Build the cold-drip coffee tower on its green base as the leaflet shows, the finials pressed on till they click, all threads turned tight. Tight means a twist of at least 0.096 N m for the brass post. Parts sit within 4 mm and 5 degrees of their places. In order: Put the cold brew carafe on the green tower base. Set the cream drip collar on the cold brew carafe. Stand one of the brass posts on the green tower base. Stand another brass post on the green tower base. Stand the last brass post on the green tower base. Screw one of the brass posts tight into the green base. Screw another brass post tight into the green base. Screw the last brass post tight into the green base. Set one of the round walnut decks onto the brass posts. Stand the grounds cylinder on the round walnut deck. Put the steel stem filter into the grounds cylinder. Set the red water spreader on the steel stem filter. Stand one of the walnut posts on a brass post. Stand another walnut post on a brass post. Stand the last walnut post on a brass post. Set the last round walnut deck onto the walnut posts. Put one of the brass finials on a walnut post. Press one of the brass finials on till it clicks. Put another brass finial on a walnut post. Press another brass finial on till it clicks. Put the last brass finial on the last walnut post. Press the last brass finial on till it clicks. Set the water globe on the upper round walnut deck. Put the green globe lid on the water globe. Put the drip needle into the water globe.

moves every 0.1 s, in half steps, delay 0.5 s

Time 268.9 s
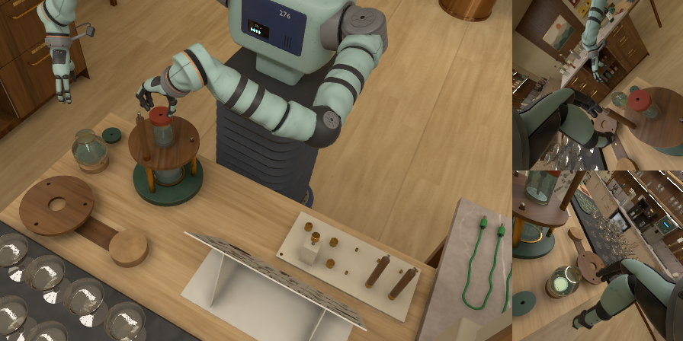C552 R389722485500600500502500400075t513496604i518583606m503583605e411650571 L462684430495600501590505456038t513485604i518435605m504435605e548671411

L598528458499492497500
L600530459499492497500
L600530459501490498500
L598530458501490498500
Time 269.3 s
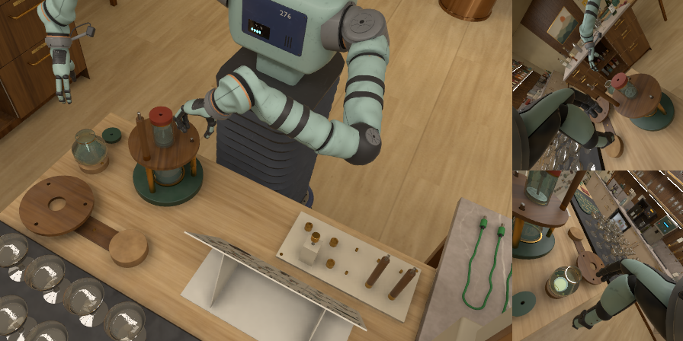C552 R389722485500600500502500400075t513496604i518583606m503583605e411650571 L484691420495600500593504463038t513486604i518435605m504435605e570677406

L598530458500492496500e587510532
L598528458499492497500
L598528458501490498500
L598530458501490498500
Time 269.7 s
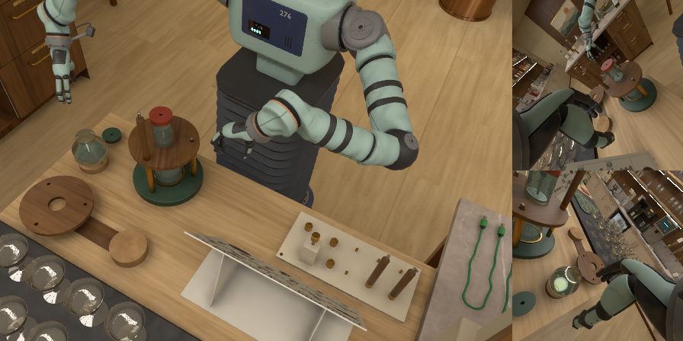C552 R389722485500600500502500400075t513496604i518583606m503583605e411650571 L505697411496600500595504470038t513486604i518435605m504435605e592682407

L598530458499490497500
L598530458499490497500e559500542
L598530458499490497500e550502541
L600530459499490497500e543498540
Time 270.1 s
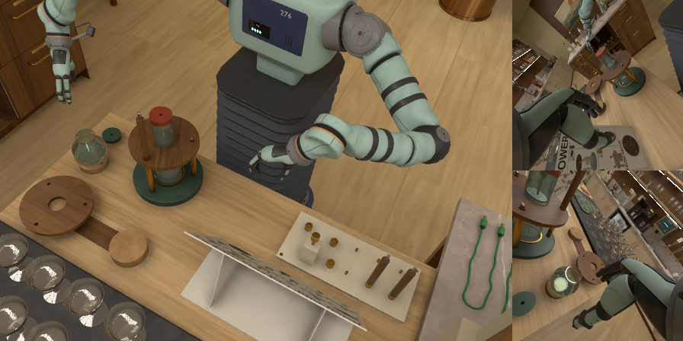C552 R389722485500600500502500400075t513496604i518583606m503583605e411650570 L526704401497600500597503477038t513486604i518435605m504435605e613683414

L600528459499490497500e538496536
L598530458499490497500e530500531
L598530458499490497500e523502527
L597528460499490497500e518502524
